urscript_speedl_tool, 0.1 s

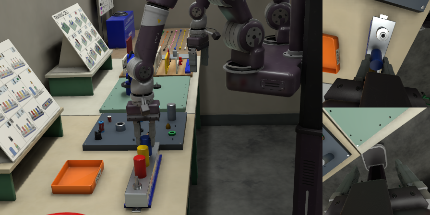R 127 493 1787, 0 100 0, 51 0 86, 94. L -80 569 1251, 0 100 0, 100 0 -7, 32. Base. Camera 648, -2 35 94, 100 6 0

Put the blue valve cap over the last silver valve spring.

speedl(in_tool([0.000, 0.000, 0.000, 0.00, 0.00, 0.00]), a=5) # right
rq_move(0) # right
speedl(in_tool([0.000, 0.000, 0.000, -0.02, 0.03, 1.91]), a=5) # left
rq_move(254) # left
set_base([0.000, 0.000, 0.00])
